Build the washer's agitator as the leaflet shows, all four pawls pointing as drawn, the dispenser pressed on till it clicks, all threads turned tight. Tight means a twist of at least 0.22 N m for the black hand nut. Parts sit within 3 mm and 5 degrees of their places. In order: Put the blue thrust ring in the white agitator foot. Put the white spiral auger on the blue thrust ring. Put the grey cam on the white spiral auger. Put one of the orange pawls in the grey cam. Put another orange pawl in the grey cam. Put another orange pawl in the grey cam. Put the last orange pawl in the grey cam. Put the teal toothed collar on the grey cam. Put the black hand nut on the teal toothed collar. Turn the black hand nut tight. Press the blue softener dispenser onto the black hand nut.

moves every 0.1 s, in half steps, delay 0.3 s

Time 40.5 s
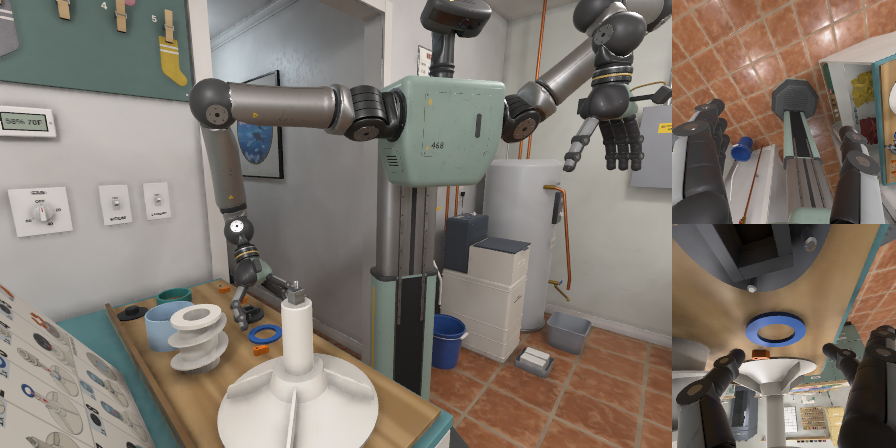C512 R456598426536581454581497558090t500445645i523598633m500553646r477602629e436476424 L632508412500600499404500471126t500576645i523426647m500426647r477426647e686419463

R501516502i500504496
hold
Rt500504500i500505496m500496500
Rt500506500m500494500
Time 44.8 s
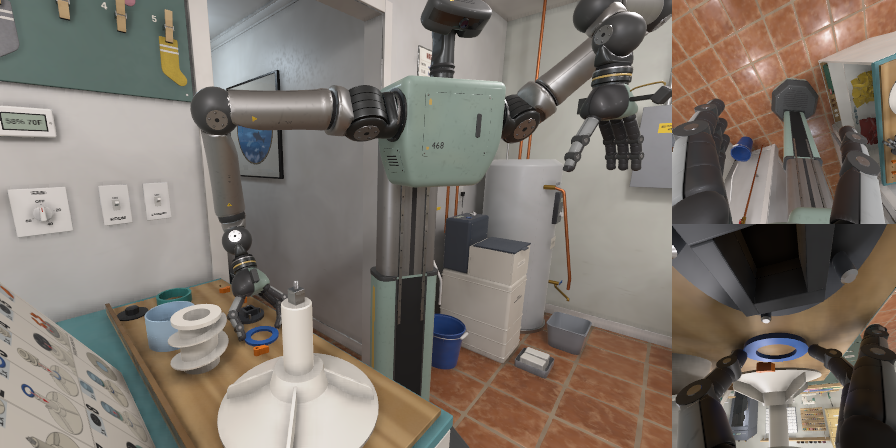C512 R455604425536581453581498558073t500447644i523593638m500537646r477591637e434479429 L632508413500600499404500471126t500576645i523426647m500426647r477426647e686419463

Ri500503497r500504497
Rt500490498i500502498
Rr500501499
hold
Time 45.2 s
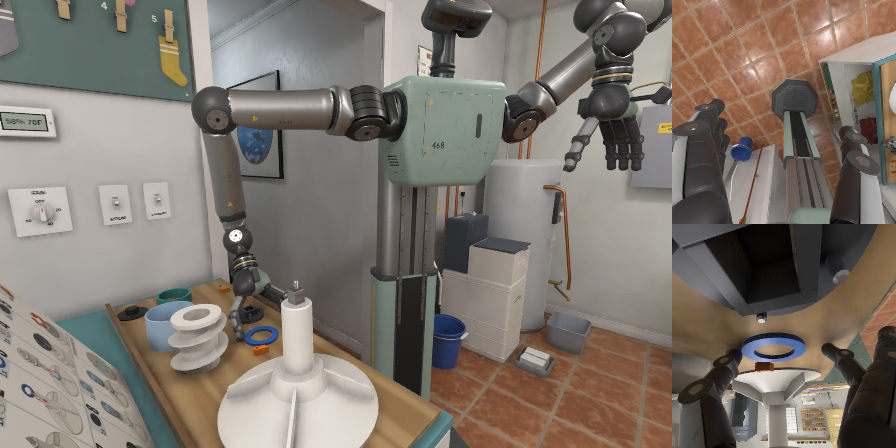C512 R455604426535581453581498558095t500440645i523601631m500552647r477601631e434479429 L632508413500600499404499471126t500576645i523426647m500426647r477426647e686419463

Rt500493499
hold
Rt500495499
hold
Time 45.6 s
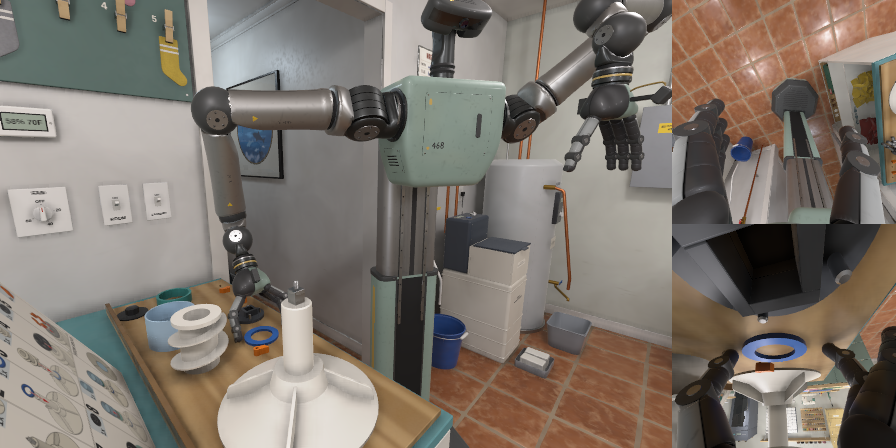C512 R455604425535581453581498558098t500436644i523602629m500552647r477602629e434479429 L632508413500600499404499471126t500576645i523426647m500426647r477426647e686419463

Rt500498500
R500494500
R500482500t500499500
R500472500t500504501
R502468504t500507501
R503474503t500508501
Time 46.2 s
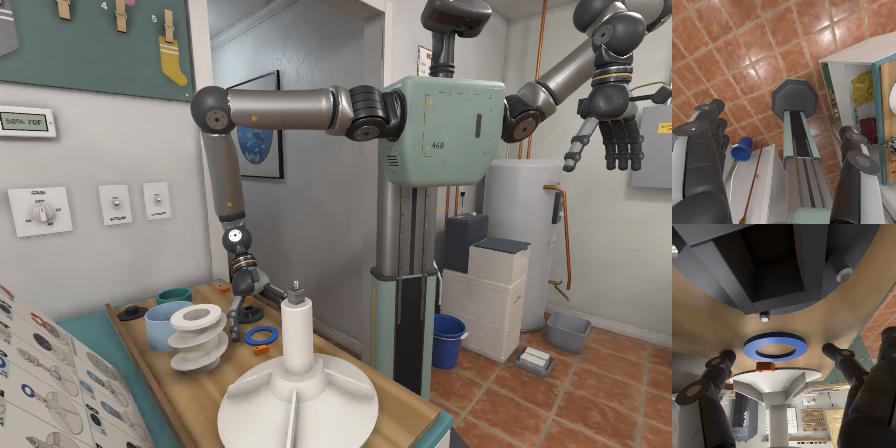C512 R455603425536581453581498558102t500433644i523602629m500552647r477602629e434479429 L632508413500600499404500471126t500576645i523426647m500426647r477426647e686419463

R502486504t500506500
Rt500505500
Rt500504500
Rt500504500
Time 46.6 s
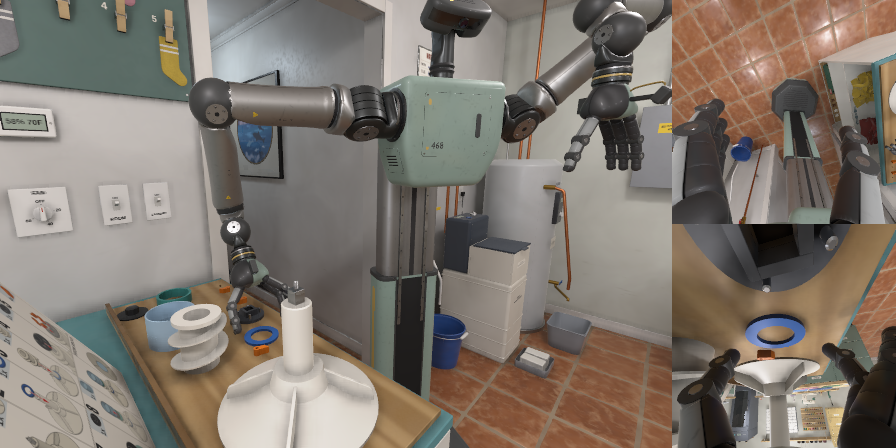C512 R454597425536581454581497558095t500439645i523602629m500552647r477602629e436476424 L632508412500600499404500471126t500576645i523426647m500426647r477426647e686419463

hold
R503496501
R503484501
R503478501
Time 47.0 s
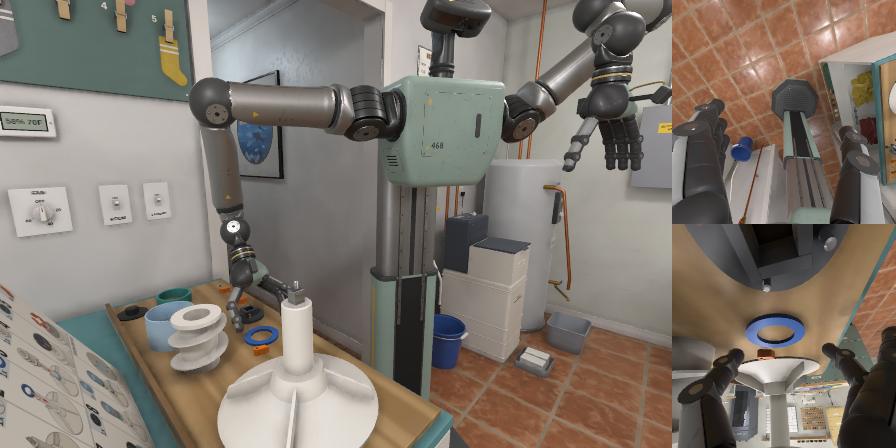C512 R454597425536581454581497558091t500444645i523602629m500552647r477602629e436476424 L632508413500600499404500471126t500576645i523426647m500426647r477426647e686419463

R503494501
R501514502
R501516502
hold
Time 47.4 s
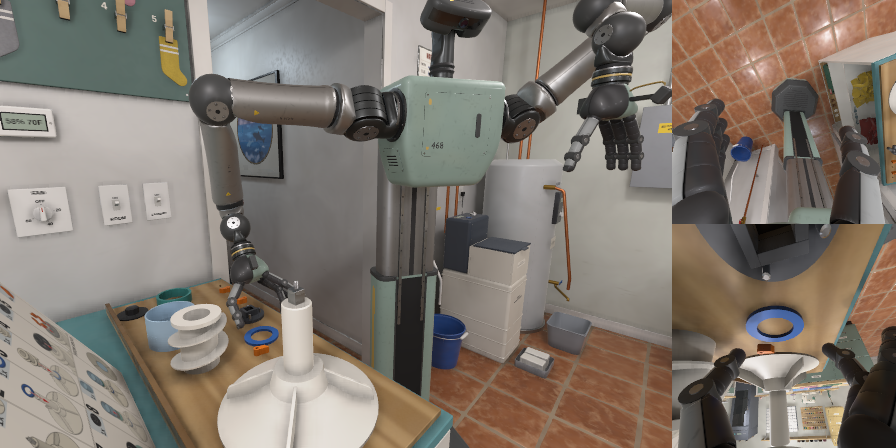C512 R455595425536581454581497558090t500445645i523602629m500552647r477602629e437474422 L632508413500600499404500471126t500576645i523426647m500426647r477426647e686419463

hold
hold
hold
R495512498
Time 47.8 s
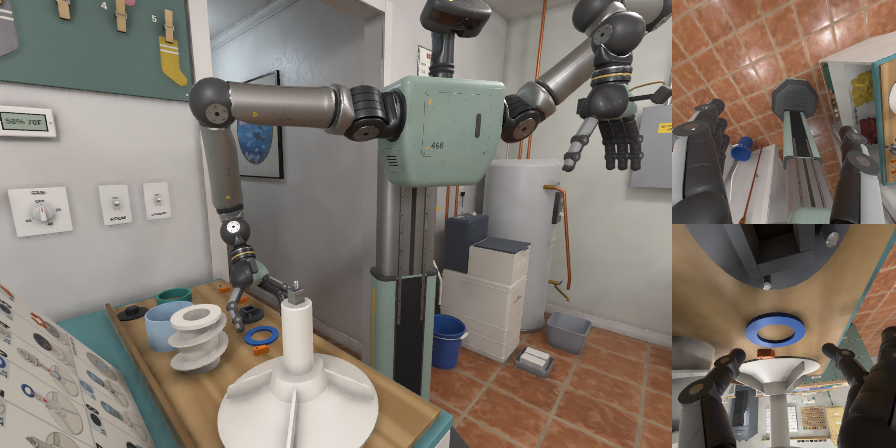C512 R454597425536581453581497558090t500445645i523602629m500552647r477602629e436475424 L631508413500600499404500471126t500576645i523426647m500426647r477426647e686419463

R489524494
R491528495
R495526498
R498516501
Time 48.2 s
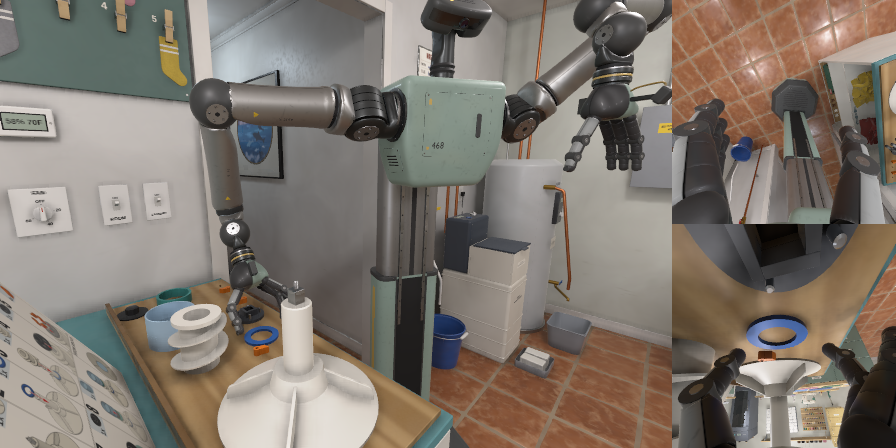C512 R454599424536581454581497558090t500445645i523602629m500552647r477602629e436476424 L632508412500600499404500471126t500576645i523426647m500426647r477426647e686419463

hold
Rt500502500m500497500
Rt500504500m500496500
R501504502m500496500
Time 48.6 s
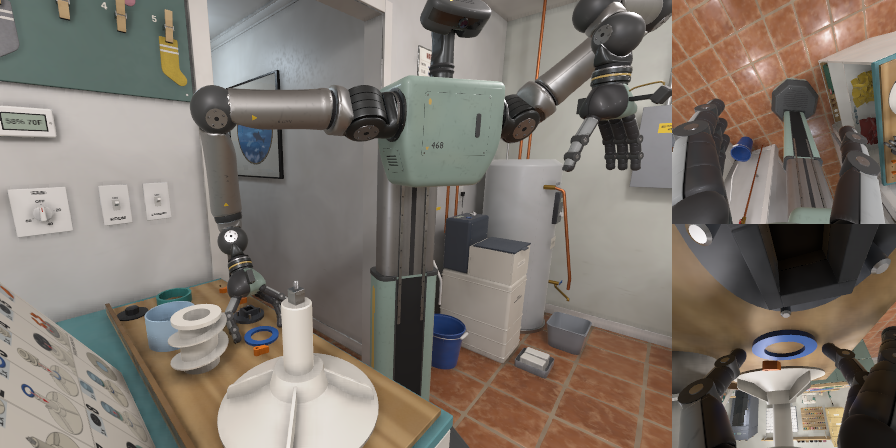C512 R453603423536581453581498558089t500446645i523602629m500552647r477602629e434478428 L632508413500600499404500471126t500576645i523426647m500426647r477426647e686419463

Rt500504500m500496500
Rt500504500m500496500
Rt500505500m500496500
Rm500495500
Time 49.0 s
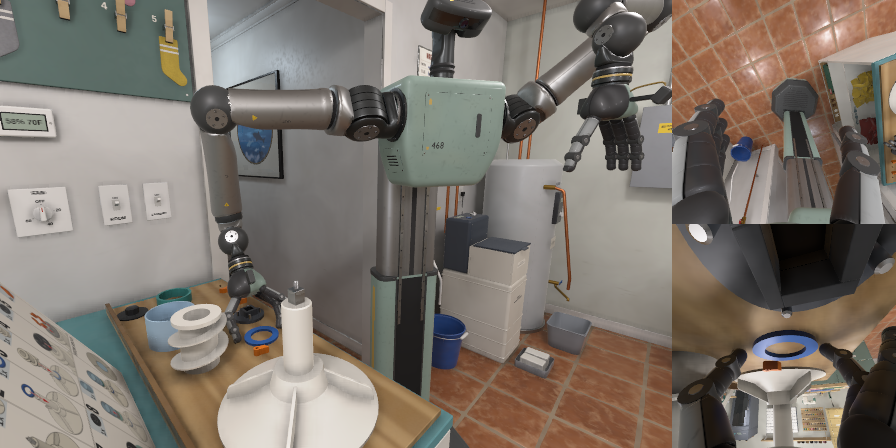C512 R453604423535581453581499558084t500447645i523602629m500549647r477602629e434478428 L632508413500600499404500471126t500576645i523426647m500426647r477426647e686419463

Rt500506501m500495500
Rt500506501m500495500
Rt500507501m500501500
hold
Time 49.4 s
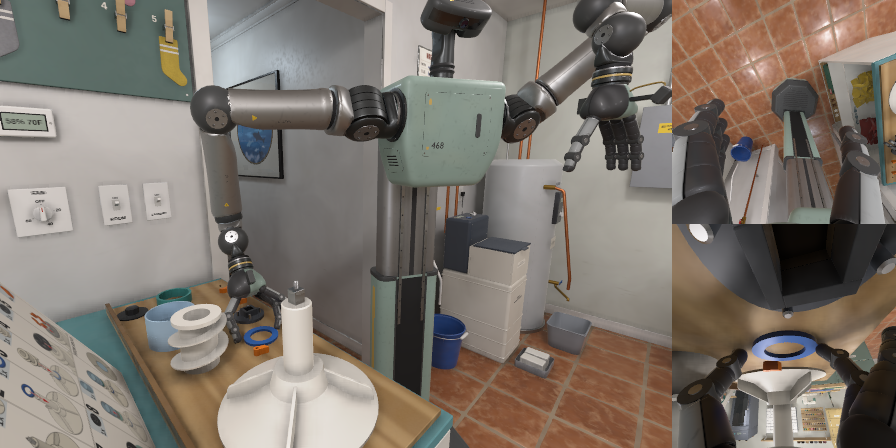C512 R452604423535581453581499558079t500447644i523602629m500544647r477602629e434478428 L632508413500600499404500471126t500576645i523426647m500426647r477426647e686419463

Rt500507500
Rt500507500
Rt500508500
hold
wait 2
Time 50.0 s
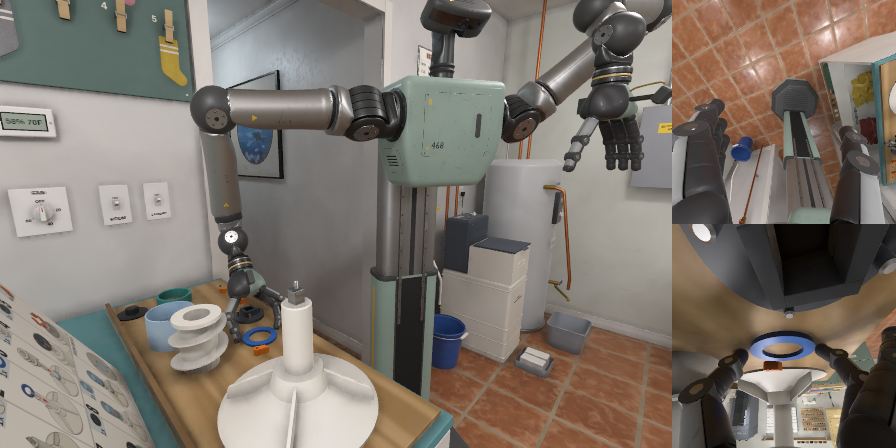C512 R452604423535581452581499558078t500449645i523602629m500544647r477602629e434478428 L632508413500600499404500471126t500576645i523426647m500426647r477426647e686419463

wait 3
Rt500506501m500496500
Rt500510500i500497503m500489499r500497503
Rt500515500i500494505m500483498r500494505
Rt500516500i500494505m500485498r500494505
Ri500494505m500492499r500494505
Rt500513500i500494505m500497500r500494505
Ri500493505m500497500r500494505
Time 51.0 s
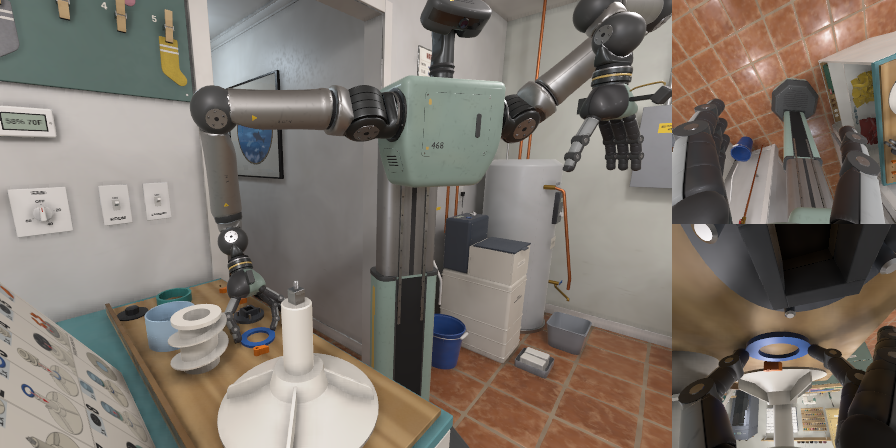C512 R452604423535581452581499558066t500450645i523598633m500534646r477598633e434478428 L632508413500600499404500471126t500576645i523426647m500426647r477426647e686419463

Ri500497502r500498502
Ri500499500m500496500r500502498
Ri500498501
hold
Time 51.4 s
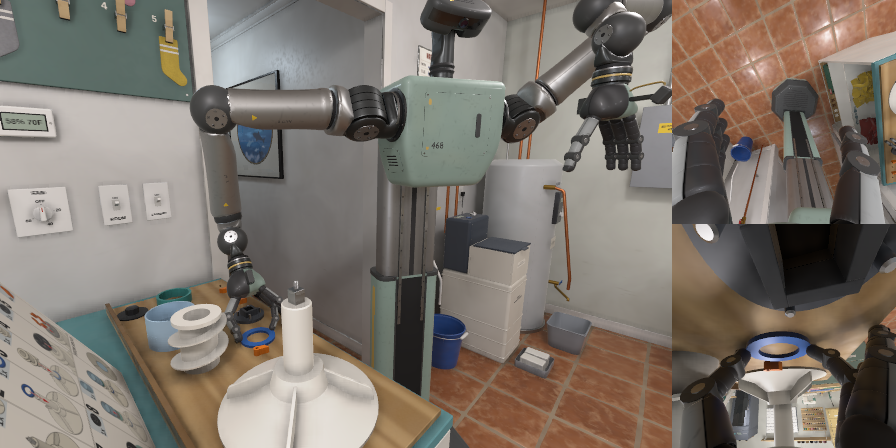C512 R452603423535581453581499558065t500451645i523594637m500534646r477592638e435478428 L632508413500600499404500471126t500576645i523426647m500426647r477426647e686419463

hold
R505502507
R505498507
R504496505
R503494503
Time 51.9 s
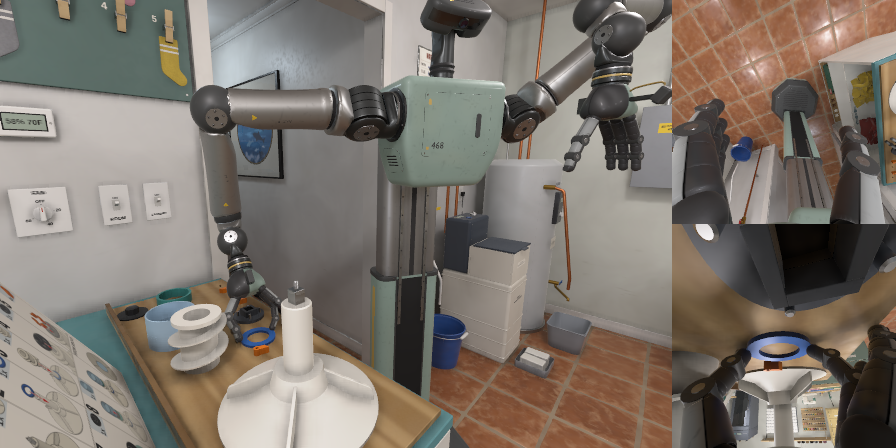C512 R452603423535581453581498558064t500452645i523594636m500534646r477590639e435478428 L632508413500600499404500471126t500576645i523426647m500426647r477426647e686419463

R503490503
R503488503500500500500i500499501r500506496
R503484503t500508499m500493499
R502482504t500508499i500498501m500491499r500504497
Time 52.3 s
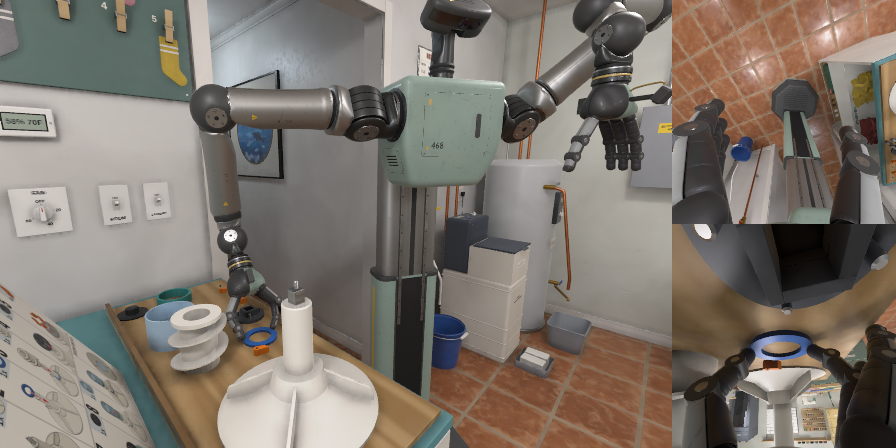C512 R453603423536581453581498558058t500458645i523592637m500534646r477590639e435478427 L632508413500600499404500471126t500576645i523426647m500426647r477426647e686419463

R501482502t500501500i500511491m500501501r500510492
R501488502t500501501m500500501
Rt500504501m500498501
hold
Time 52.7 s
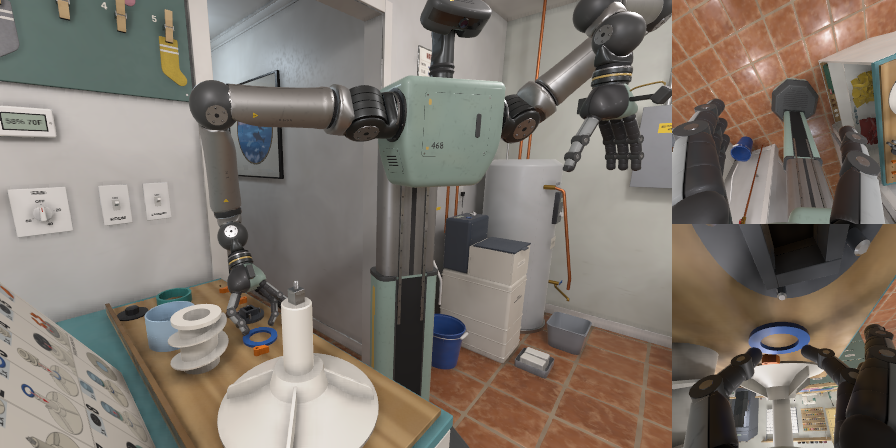C512 R453600423536581454581498558042t500466644i523591638m500526645r477593637e436476425 L632508413500600499404500471126t500576645i523426647m500426647r477426647e686419463

Rt500505500m500495500
Rt500505500m500495500
Rt500505500m500495500
Rt500505500m500495500
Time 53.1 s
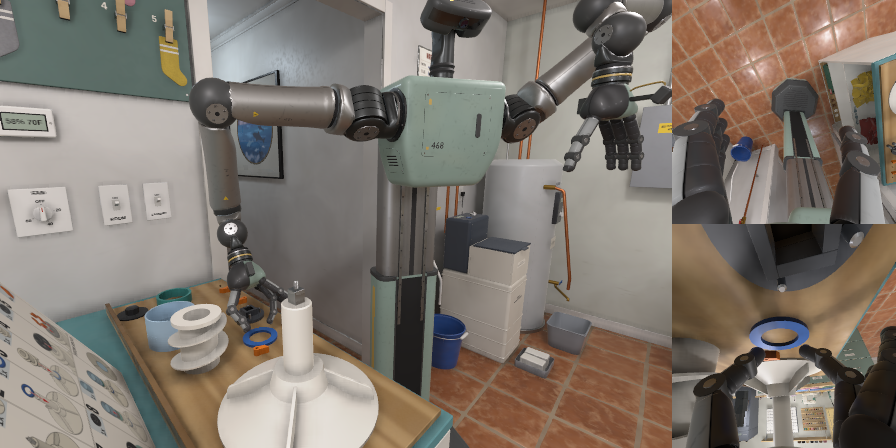C512 R453599423536581454581498558037t500469645i523602629m500524647r477601631e436476424 L632508413500600499404500471126t500576645i523426647m500426647r477426647e686419463

Rt500505500m500495500
Rt500505500m500495500
Rt500505500m500495500
Rt500505500m500495500
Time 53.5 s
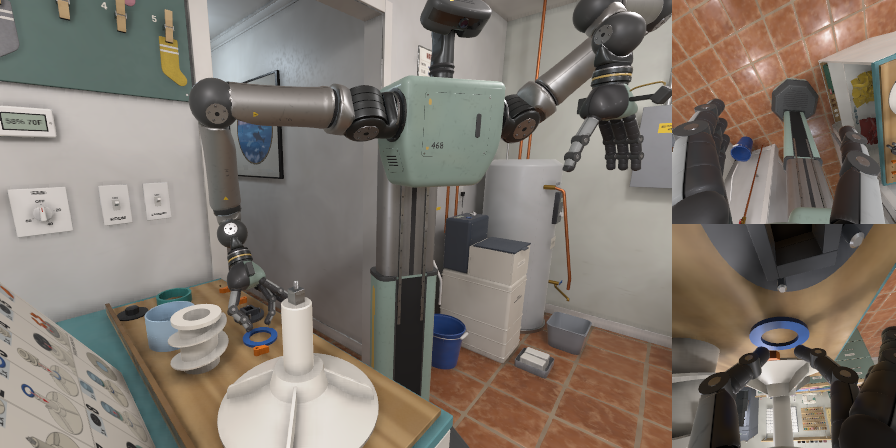C512 R453599423536581453581498558026t500475645i523602629m500519647r477601630e436476424 L632508413500600499404500471126t500576645i523426647m500426647r477426647e686419463

Rt500505500m500495500
Rt500505500m500495500
Rt500505500m500495500
Rt500505500m500495500
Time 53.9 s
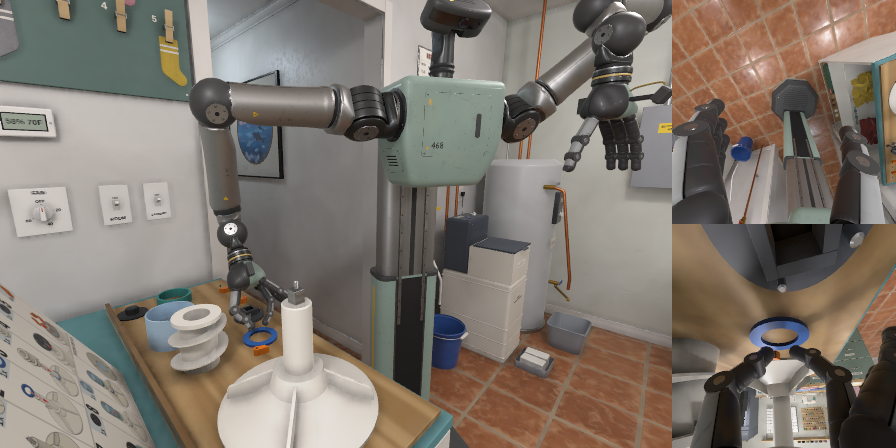C512 R453599423536581453581498558015t500480645i523602629m500513647r477601630e436476424 L632508413500600499404500471126t500576645i523426647m500426647r477426647e686419463

Rt500505500m500495500
Rt500505500
Rt500497502m500505502
Rt500475507m500524506
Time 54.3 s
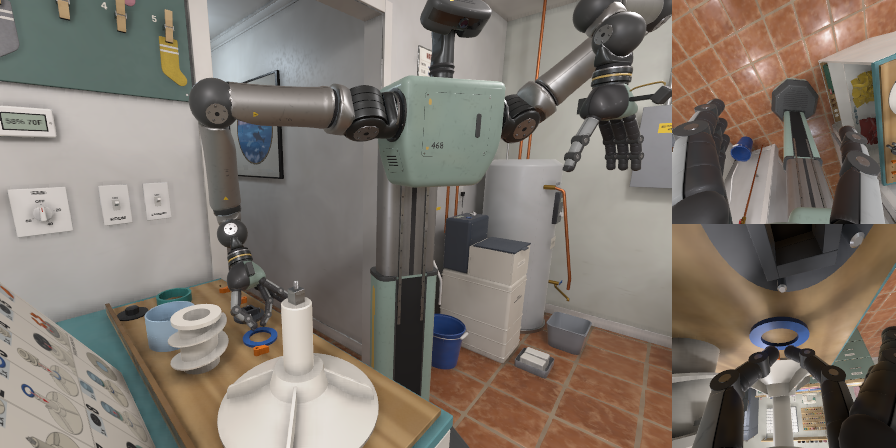C512 R453599423536581453581498558004t500486645i523602629m500507647r477601630e436476424 L632508413500600499404500471126t500576645i523426647m500426647r477426647e686419463

Rt500454505m500546505
Rt500446499m500559498
Rt500458495
Rt500474493m500527493
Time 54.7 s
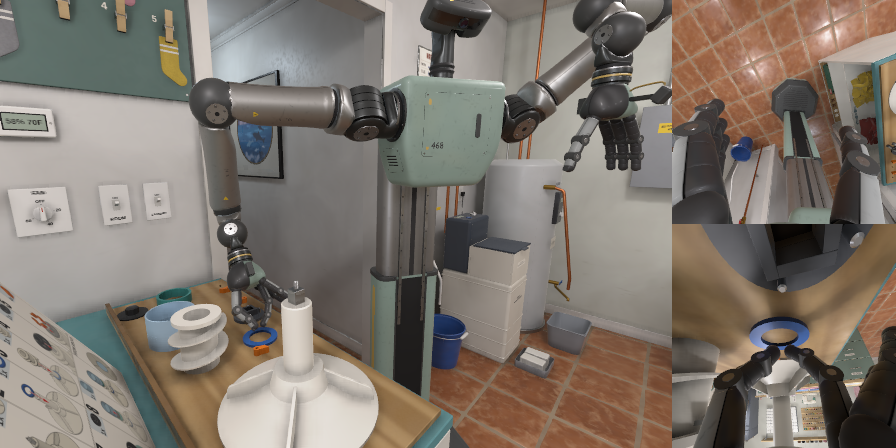C512 R453599423536581453581498558012t500483648i523602629m500513650r477601630e436476424 L632508413500600499404500471126t500576645i523426647m500426647r477426647e686419463

Rt500486495m500511496
hold
Rt500497498m500500499
R503498503503498503500t500502499m500496500
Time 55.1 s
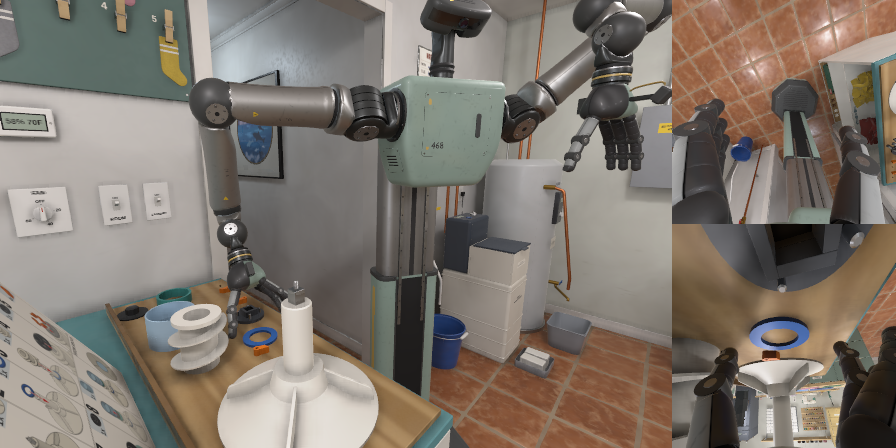C512 R453599423536581453581498558120t500431648i523602629m500569648r477601630e436476424 L632508413500600499404500471126t500576645i523426647m500426647r477426647e686419463

R507498501509498507500t500506500m500493500
R511498500516496513500t500509500m500491500
R513496501521494519500t500510500m500490500
R516496502525492522500t500509500m500489500
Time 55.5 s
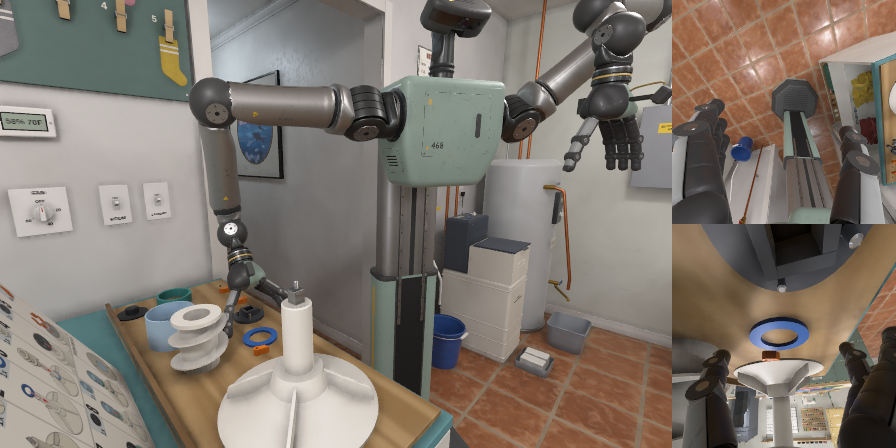C512 R453599423535582454581498559126t500427645i523602629m500571647r477601630e437475423 L632508413500600499404500471126t500576645i523426647m500426647r477426647e686419463

R516496502527492523500t500507500m500489500
R516498502527492523500t500506500m500489500
R517498504525492524500t500506500m500489500
R517498504525492524500t500507499m500489496
